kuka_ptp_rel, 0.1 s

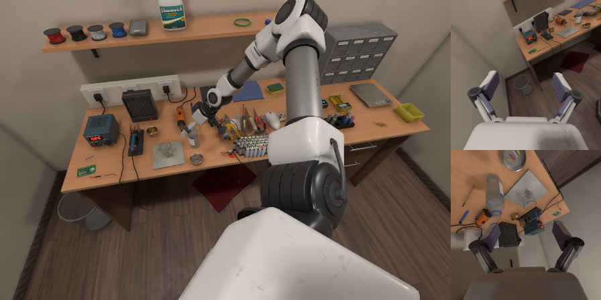R joints 133 59 106 -43 -2 -15, 537 -473 206, 52 24 -82, -12 97 21, 96. L joints 121 44 91 68 -60 5, 613 351 324, 53 -81 -25, -82 -42 -39, 96. Torso joints 764. Camera 97 -63 819, 34 -51 -79, -83 -55 0

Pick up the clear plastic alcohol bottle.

R: PTP_REL {A1 -2.71, A2 0.24, A3 -0.58, A4 1.67, A5 4.83, A6 -2.55}
